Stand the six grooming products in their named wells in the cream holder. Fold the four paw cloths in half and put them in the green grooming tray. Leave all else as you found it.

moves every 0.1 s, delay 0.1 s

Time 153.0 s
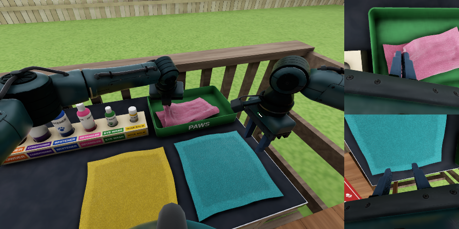C542 R558594325500600500475500597044e620548281 L496602382500589545600500501004e436544312 E500542

L495508506
L495509505
L495510504
L496510504
L496510504
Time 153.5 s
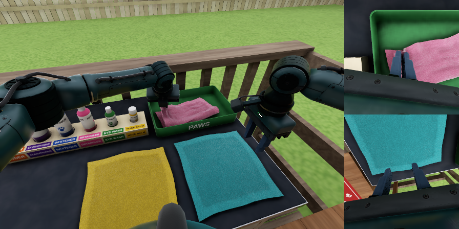C542 R558594325500600500475500597044e620548281 L493607385500589545600500501004e436547312 E500542

L496510503
L496510503
L497508503
L499505502
L499504501
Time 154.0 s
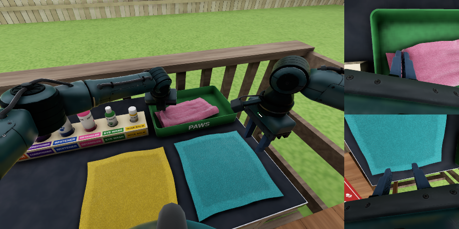C542 R558594325500600500475500597044e620548281 L491612387500589546600500501004e437550311 E500542

hold
hold
hold
L500500500500500500522
hold
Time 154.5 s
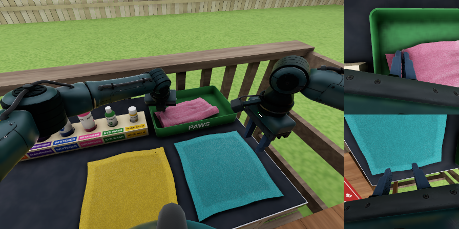C542 R558594325500600500475500597044e620548281 L491613387500589546600500501004e437550311 E500542

hold
hold
hold
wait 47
L500496499
L500492499
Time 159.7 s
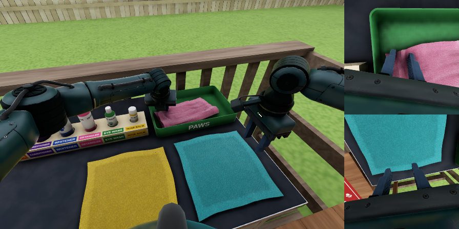C542 R558594325500600500475500597044e620548281 L491613387500589546600500501026e437550311 E500542

L500487499
L501482498500500500503e498487502
L501476498
L501473497
L502472493499502501500
